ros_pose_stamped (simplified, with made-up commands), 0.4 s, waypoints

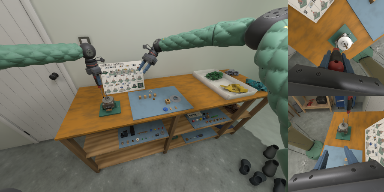R 819 75 1161, -46 55 -70, 77 64 0, 50. L 724 382 1101, 0 0 -100, -61 -79 0, 33. Camera 151 11 1460, 77 6 -63, 7 -100 0
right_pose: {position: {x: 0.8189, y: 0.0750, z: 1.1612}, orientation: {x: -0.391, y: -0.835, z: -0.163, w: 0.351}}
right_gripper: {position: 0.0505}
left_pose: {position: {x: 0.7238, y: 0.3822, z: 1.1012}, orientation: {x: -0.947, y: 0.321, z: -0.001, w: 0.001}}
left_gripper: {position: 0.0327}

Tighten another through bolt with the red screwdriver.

right_pose: {position: {x: 0.8187, y: 0.0750, z: 1.1615}, orientation: {x: -0.392, y: -0.835, z: -0.164, w: 0.350}}
left_pose: {position: {x: 0.7232, y: 0.3822, z: 1.0939}, orientation: {x: -0.967, y: 0.254, z: -0.001, w: 0.001}}
left_gripper: {position: 0.0184}
